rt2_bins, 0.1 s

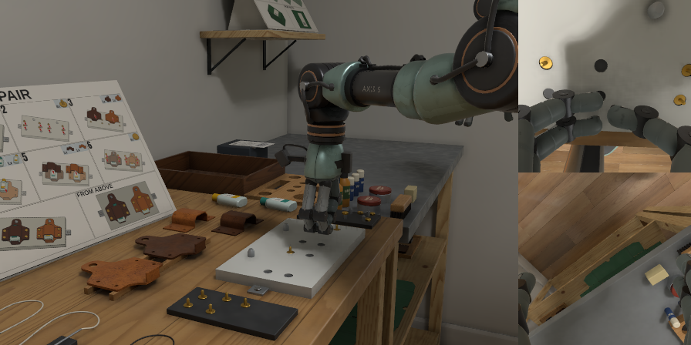R 544 -237 179, 0 0 -100, 0 100 0, 126, tips 0 -75 146, 12 74 147, -12 74 147. L 430 286 38, 0 0 -100, 57 -82 0, 3, tips 0 11 129, 12 -10 131, -12 -9 131. Base. Camera -247 785 326, 85 -48 -22, -49 -87 0

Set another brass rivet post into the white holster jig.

0 128 128 128 128 128 128 0 128 128 128 128 128 128 128 128 128 118 144 128 128 128 128 248 128 128 128 128 128 128 128 128 128 128 128 128
